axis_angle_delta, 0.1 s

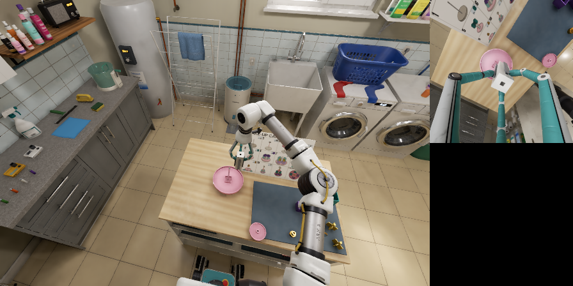R 617 -17 315, -3 0 -100, -100 -5 3, 38, tips 0 -26 198, 22 13 198, -21 13 198. Base. Camera 57 8 1111, 61 12 -78, 19 -98 0

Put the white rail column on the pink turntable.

position: 0.1 4.7 -0.2; rotation: 0.19 -0.36 0.91 0.3; gripper: 2.2; thumb: 0.0 3.0 -0.9; index: -3.6 -2.5 -1.8; middle: 3.4 -2.4 -1.7
base: 0.0 0.0 0.0
